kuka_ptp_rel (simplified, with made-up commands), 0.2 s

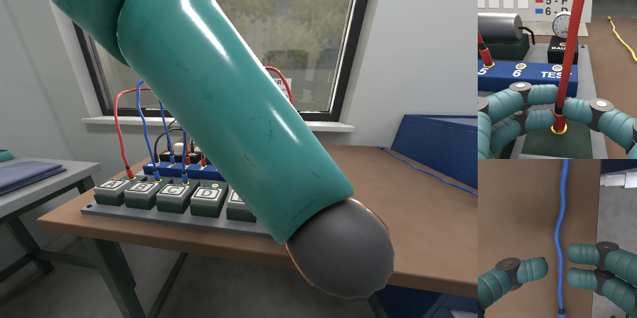R joints 49 70 -31 54 -104 90 -92, 471 -594 51, -2 1 -100, -16 -99 -1, 14, tips 0 -16 129, 12 15 130, -12 15 130. L joints 105 4 -120 93 -157 87 47, 516 -91 66, 95 -6 -31, -8 -100 -5, 3, tips 0 12 129, 12 -6 132, -12 -9 130. Torso joints 480. Base. Head 0 23. Camera 201 0 250, 92 0 -39, 0 -100 0

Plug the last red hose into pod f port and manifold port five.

R: GRIP(14.9)
L: PTP_REL {A1 -0.05, A2 -0.02, A3 -0.01, A4 -0.01, A5 -0.01, A6 0.01, A7 0.01}
L: GRIP(19.1)
L: SET_thumb({thumb_x 0.0, thumb_y 12.2, thumb_z 3.9})
L: SET_index({index_x 0.0, index_y -14.9, index_z 2.5})
L: SET_middle({middle_x 0.0, middle_y -11.7, middle_z 2.3})
